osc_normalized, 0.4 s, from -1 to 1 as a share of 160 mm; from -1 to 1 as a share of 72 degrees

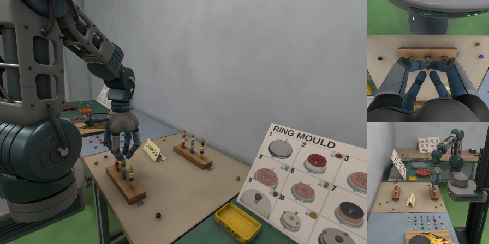R 299 -11 128, 0 0 -100, 71 71 0, 19, tips 0 -19 157, 19 0 158, 0 18 157, -18 0 158. Base. Camera 79 -560 442, 64 71 -31, 76 -65 7

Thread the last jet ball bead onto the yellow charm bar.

[0.029, -0.307, 0.113, 0.000, 0.000, 0.000, 0.54, 0.000, -0.023, 0.003, 0.024, 0.000, 0.000, 0.000, 0.024, 0.000, -0.025, 0.000, 0.000, 0.000, 0.000, 0.000]
